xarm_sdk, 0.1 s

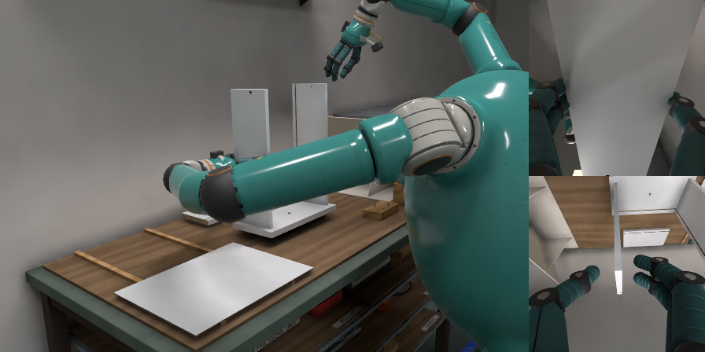R 469 -183 437, 49 0 -87, 0 100 0, 40, tips 0 -29 145, 12 28 146, -12 28 146. L 563 81 230, -2 -100 2, 100 -2 -1, 110, tips 0 67 145, 12 -61 147, -12 -61 147. Base. Camera -258 976 480, 64 -73 -24, -76 -65 -3
right.set_servo_cartesian([469.4, -182.7, 437.0, -179.8, 29.5, 179.9])
right.set_gripper_position(270)
right.move_thumb(0.0, -29.3, 145.3)
right.move_index(11.5, 27.6, 146.5)
right.move_middle(-11.5, 28.0, 146.3)
left.set_servo_cartesian([563.1, 80.5, 230.3, -24.2, 88.5, -115.4])
left.set_gripper_position(744)
left.move_thumb(0.0, 66.6, 145.4)
left.move_index(11.5, -61.1, 146.7)
left.move_middle(-11.5, -60.9, 147.3)
base.move(0.0, 0.0, 0.0)

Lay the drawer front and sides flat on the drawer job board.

right.set_servo_cartesian([496.5, -182.9, 417.4, -179.6, 28.9, 179.4])
right.set_gripper_position(271)
right.move_thumb(0.0, -29.4, 145.3)
right.move_index(11.5, 27.7, 146.4)
right.move_middle(-11.5, 28.4, 146.2)
left.set_servo_cartesian([563.5, 80.2, 229.1, -14.5, 88.5, -105.4])
left.set_gripper_position(646)
left.move_thumb(0.0, 26.2, 146.2)
left.move_index(11.5, -29.8, 147.1)
left.move_middle(-11.5, -27.2, 147.4)
base.move(0.1, 0.0, 0.0)
